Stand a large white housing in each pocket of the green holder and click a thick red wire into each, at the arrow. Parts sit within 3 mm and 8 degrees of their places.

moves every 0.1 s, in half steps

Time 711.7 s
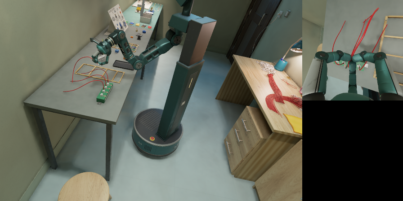C538 R434653524457588478543542580005t500487636i507504636m490506636e501664566

Ri497496496m502501499
Ri497496496m502501499 B500500502
Ri497496496m502501499 B501500508
Ri497496496m502501499 B503500518
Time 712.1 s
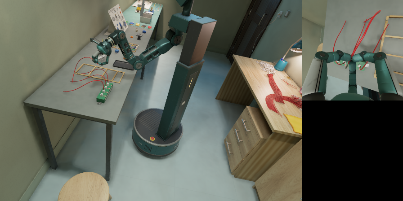C538 R434653522458588477542542580005t500487636i507504636m490506636e501664565

Ri497496496m502501499 B505500530
R500500498i497496496m502501499 B507500542
R500500496500498498500i497496496m502501499 B508500552
Ri497496496m502501499 B509501561
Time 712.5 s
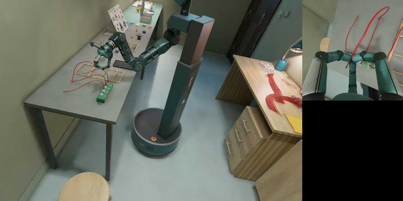C538 R439653509461588473534541585005t500487636i507504636m490506636e500663559

R500500500500500500500i497496496m502501499 B511501568
Ri497496496m502501499 B512501574
R500500500i497496496m501501499 B513501580
R502500498i497496496m501501499 B513501584
